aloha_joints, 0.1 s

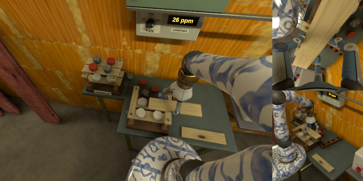R joints -19 -4 -1 129 -1 55 10, 342 89 1033, 0 -1 -100, 99 14 0, 74, tips 0 -50 147, 36 22 146, -36 22 146. Torso joints 542. Base. Head 18 55. Camera 9 173 1556, 55 17 -82, 30 -95 0
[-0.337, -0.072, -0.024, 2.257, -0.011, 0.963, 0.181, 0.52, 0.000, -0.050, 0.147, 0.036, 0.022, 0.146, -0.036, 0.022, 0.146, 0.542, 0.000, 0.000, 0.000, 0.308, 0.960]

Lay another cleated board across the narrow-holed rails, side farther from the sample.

[-0.411, -0.011, 0.067, 2.216, 0.006, 0.940, 0.336, 0.42, 0.000, -0.043, 0.145, 0.036, 0.017, 0.146, -0.036, 0.017, 0.146, 0.542, 0.000, 0.000, 0.000, 0.308, 0.959]
